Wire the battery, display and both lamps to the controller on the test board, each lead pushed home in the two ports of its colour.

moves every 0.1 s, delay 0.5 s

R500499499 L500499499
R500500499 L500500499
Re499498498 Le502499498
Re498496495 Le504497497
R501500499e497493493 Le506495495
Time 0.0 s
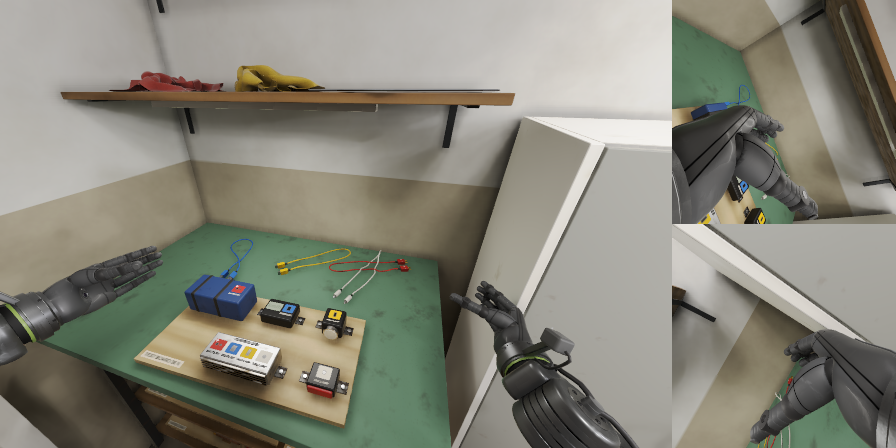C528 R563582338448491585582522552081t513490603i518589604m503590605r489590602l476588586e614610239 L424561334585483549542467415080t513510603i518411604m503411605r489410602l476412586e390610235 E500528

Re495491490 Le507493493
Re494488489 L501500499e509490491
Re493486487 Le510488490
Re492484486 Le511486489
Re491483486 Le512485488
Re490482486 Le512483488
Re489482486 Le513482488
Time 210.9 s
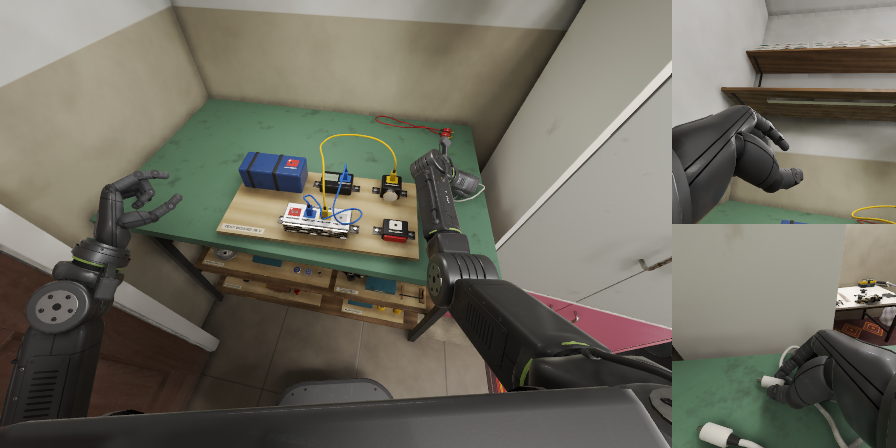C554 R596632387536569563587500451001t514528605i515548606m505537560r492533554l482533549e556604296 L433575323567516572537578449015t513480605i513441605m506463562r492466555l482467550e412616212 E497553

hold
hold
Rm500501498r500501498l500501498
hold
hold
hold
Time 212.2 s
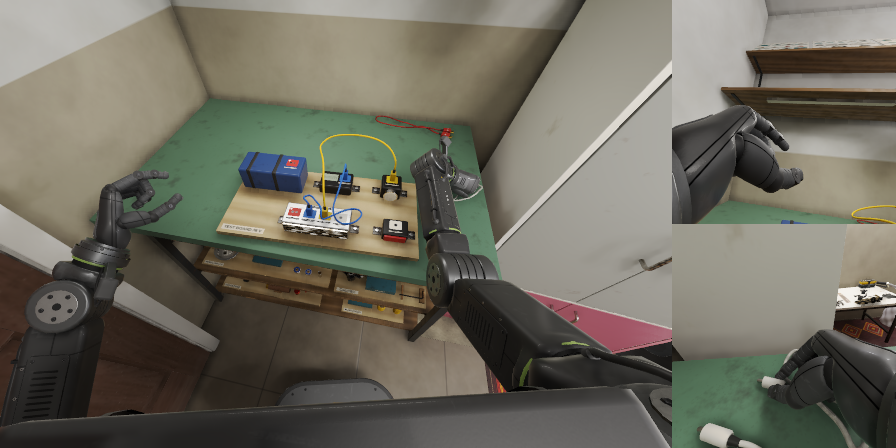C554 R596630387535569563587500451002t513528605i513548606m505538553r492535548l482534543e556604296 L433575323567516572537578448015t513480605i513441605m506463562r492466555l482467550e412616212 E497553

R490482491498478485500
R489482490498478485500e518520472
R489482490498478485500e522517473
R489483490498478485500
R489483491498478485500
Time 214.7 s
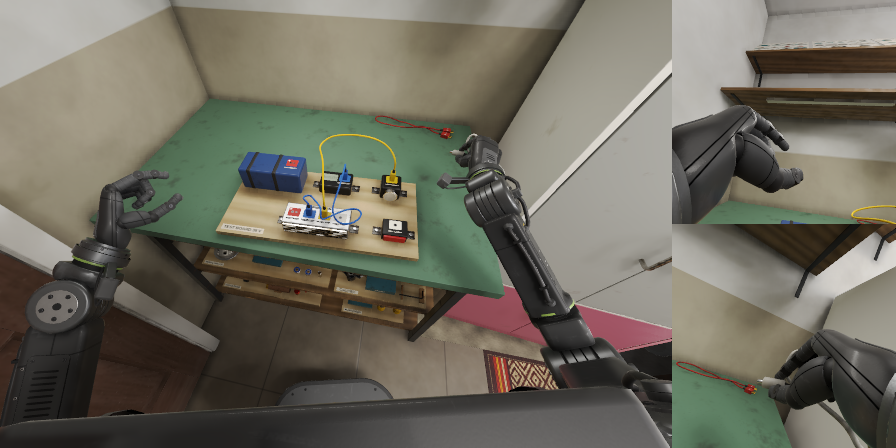C554 R575595372497565576539430560002t512529605i513548606m505538553r491536547l482535543e597612261 L433575323567516572537578449015t513480605i513441605m506463562r492466555l482467550e412616212 E497553

hold
hold
hold
hold
R495500494500495494500
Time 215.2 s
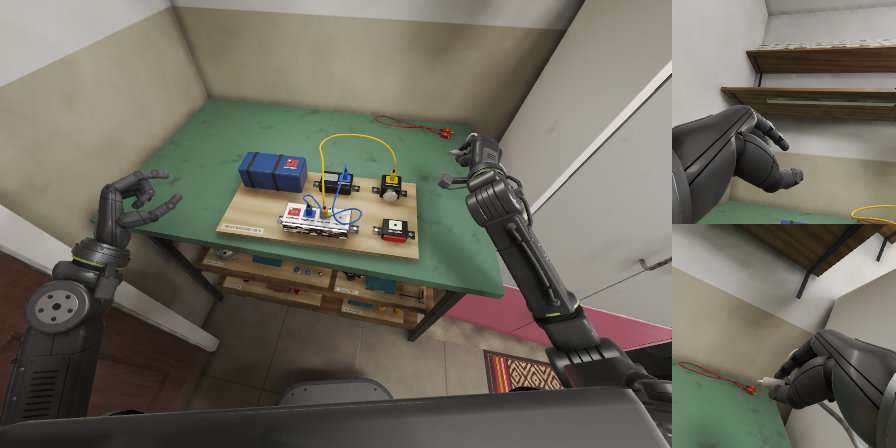C554 R575595372496565576538430561002t512528605i514548606m505538553r491536547l482535543e599611261 L433575323567516572537578448015t513480605i513441605m506463562r492466555l482467550e412616212 E497553

R490500490501489489500
R485501485501485484500
R483501483501482482500
R482502482501482481500t502513496i502486495
R482501483501481481500t502515495i502485494r500500499
R482502483500482481500t502517494i502483493
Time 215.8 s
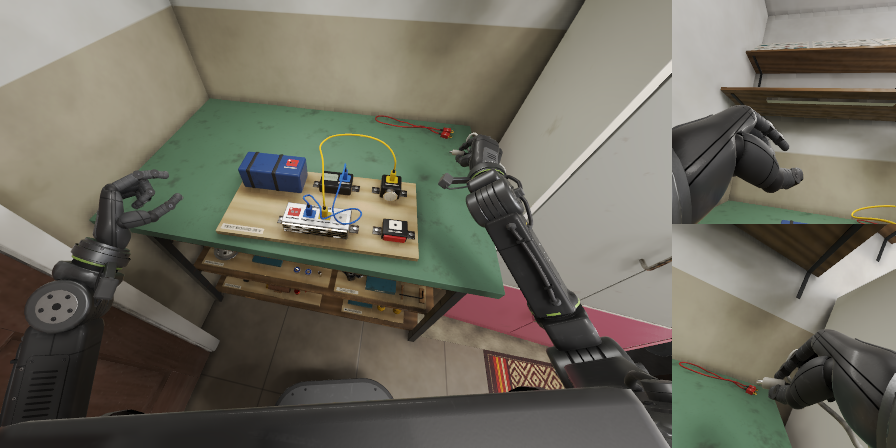C554 R575594372496565576537430561002t512528605i514548606m505538553r491536548l482535543e599610261 L433575323567516572537578448015t513480605i513441605m506463562r492466555l482467550e412616212 E497553

R482502483500481481500t502518493i502481492m500500499l500500499
R483502482500482481500t503520492i504480491
R483501482500481481500t503521492i504479491
R483501482501481481500
R483501483501481481500i504479491
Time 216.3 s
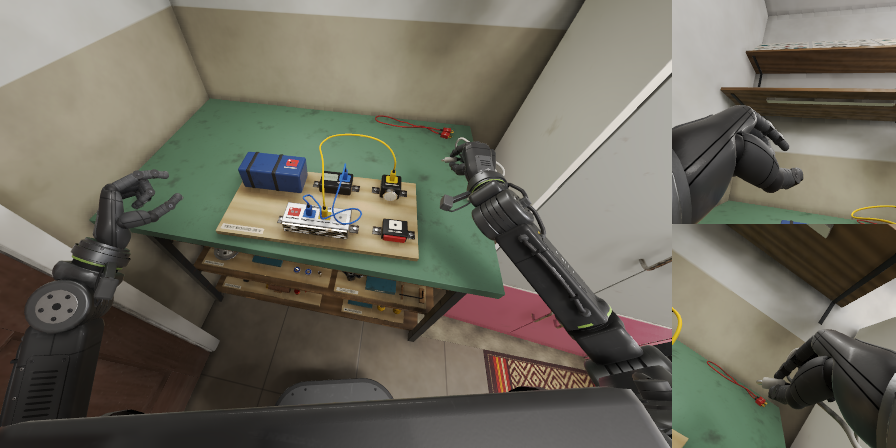C554 R569595366495565576506424565002t512528605i514548606m505538553r491536548l482535543e609604256 L433575323567516572537578449015t513480605i513441605m506463562r492466555l482467550e412616212 E497553

R482501483501482481500
R482501483500482482500
R483501482500482481500
R483501482500481481500
R483501482500481481500
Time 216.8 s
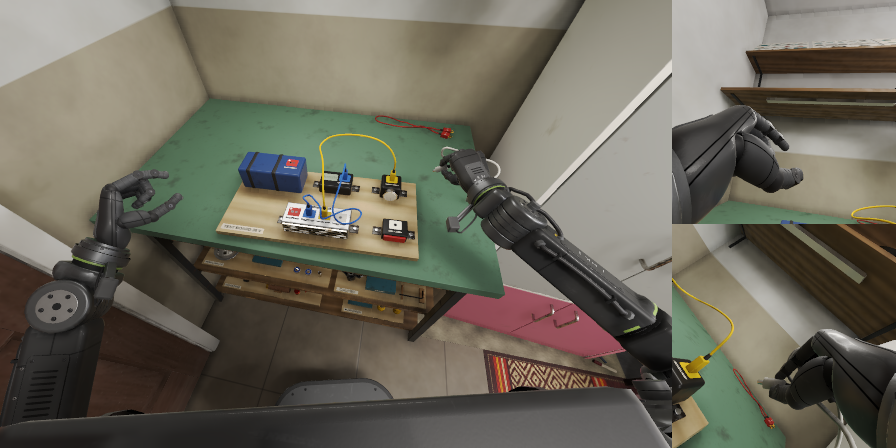C554 R562596360493566575471427562001t512529605i513548606m505538552r492536547l481535542e618592254 L433575323567516572537578449015t513480605i513441605m506463562r492466555l482467550e411616212 E497553

R483501483500482481500
R483501483501482481500
R483501483501482481500
R483503483500481481500
R483504483500481482500
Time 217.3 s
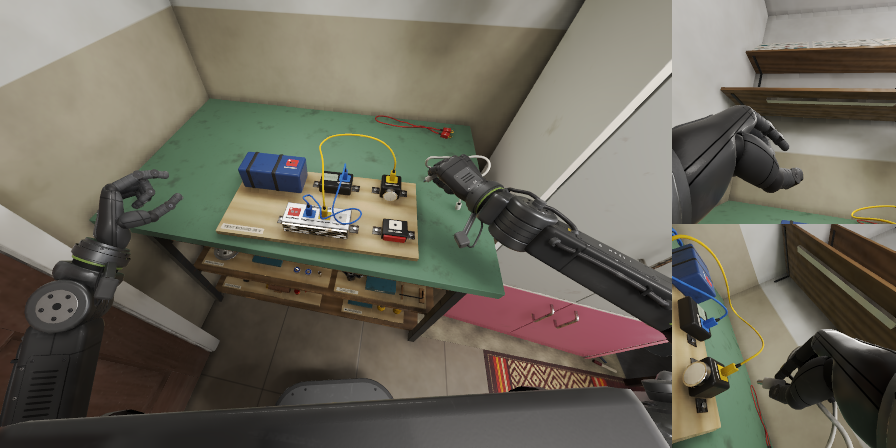C554 R555597353492567574440438550001t512529605i513548606m505538552r492536547l481535542e624579256 L433575323567516572537578449015t513480605i513441605m506463562r492466555l482467550e411616212 E497553

R483507484500481482500
R483509485500482481500
R484512487501482481500
R484515489501482481500
R485522491501484484500
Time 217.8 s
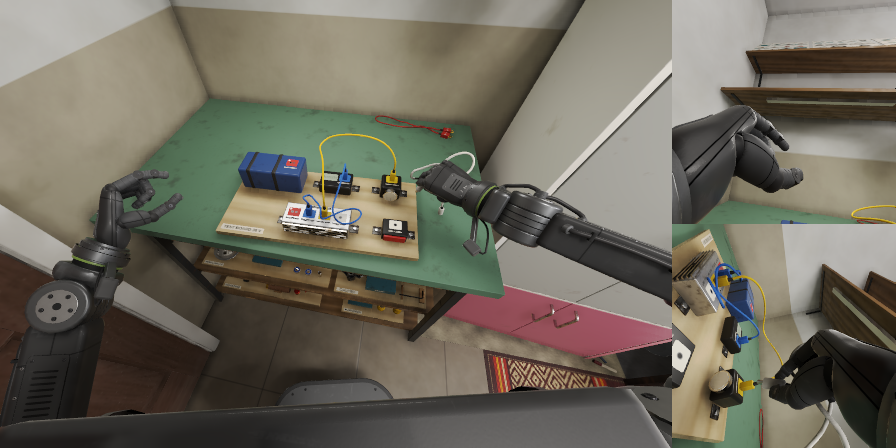C554 R548598347492568573416456532001t512529605i513548606m505538552r492536547l481535542e627568260 L433575323567516572537578449015t513480605i513441605m506463562r492466555l482467550e411616212 E497553

R486527492500488488500
R487530494500492492500
R489528495t503519493i504481492
R492519496t502513496i502486495r500501500
R495511497t502511497i502489496
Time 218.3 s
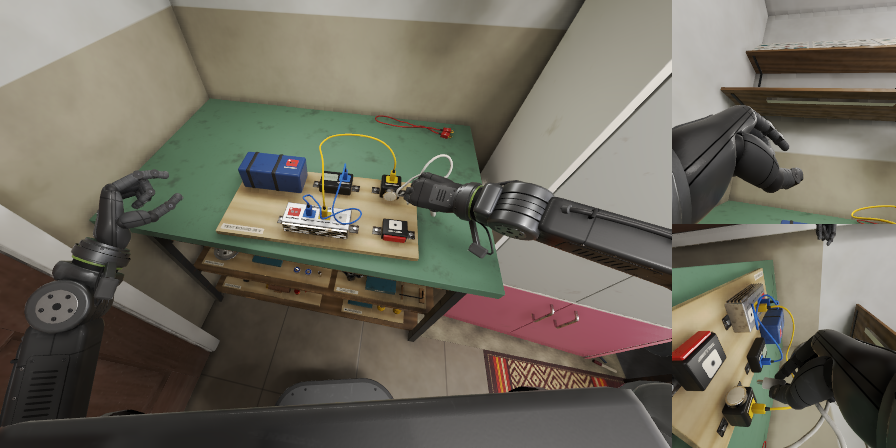C554 R542602342492570571403479510001t512529605i513548606m505538552r492536547l481535542e626564264 L433575323567516572537578449015t513480605i513441605m506463562r492466555l482467550e411616212 E497553

hold
Rm500500501l501500501
hold
hold
hold
